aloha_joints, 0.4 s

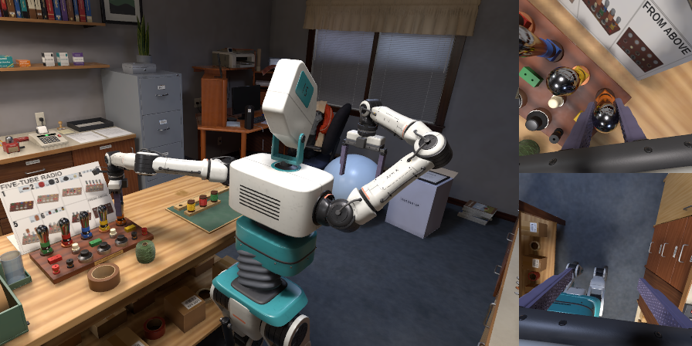R joints 148 36 -108 103 -42 98 -117, 340 -151 406, 0 0 -100, 0 -100 0, 128. L joints 81 140 -104 61 -74 76 -120, -146 751 95, 0 1 -100, 62 78 1, 40. Torso joints 383. Base. Camera -838 -618 884, 72 58 -37, 64 -76 5
[1.418, 2.435, -1.809, 1.061, -1.299, 1.333, -2.093, 0.31, 2.582, 0.624, -1.890, 1.797, -0.729, 1.713, -2.042, 1.00, 0.383, 0.000, 0.000, 0.000]

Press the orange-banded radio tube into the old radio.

[1.405, 2.438, -1.799, 1.067, -1.296, 1.342, -2.089, 0.54, 2.582, 0.629, -1.891, 1.800, -0.730, 1.713, -2.043, 1.00, 0.384, 0.000, 0.000, 0.000]
